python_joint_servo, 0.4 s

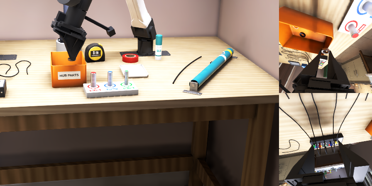R joints -6 -10 115 54 82 -10, 336 -313 118, 38 10 -92, -11 99 6, 75. L joints 38 33 66 63 73 -42, 407 -3 102, 5 -41 -91, 99 11 0, 24. Camera 1788 -67 512, -91 18 -36, 19 98 3
right.servo_j([-0.105, -0.178, 2.005, 0.935, 1.432, -0.174])
right.gripper.move(0.075)
left.servo_j([0.670, 0.578, 1.154, 1.097, 1.272, -0.740])
left.gripper.move(0.024)

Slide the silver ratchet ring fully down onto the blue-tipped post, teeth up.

left.servo_j([0.489, 0.517, 1.238, 1.062, 1.277, -0.712])
left.gripper.move(0.014)
